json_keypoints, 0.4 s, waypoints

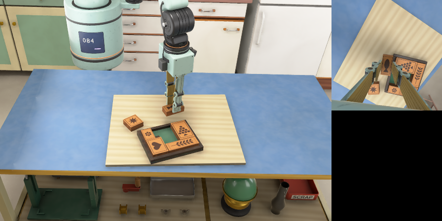R 675 403 109, -2 1 -100, 90 44 -1, 37. Camera 1757 338 924, -79 3 -62, 1 100 3
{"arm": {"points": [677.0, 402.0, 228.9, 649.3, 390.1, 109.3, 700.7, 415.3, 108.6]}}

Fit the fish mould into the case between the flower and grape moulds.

{"arm": {"points": [739.5, 366.7, 221.4, 717.0, 357.3, 101.5, 761.9, 375.5, 101.4]}}
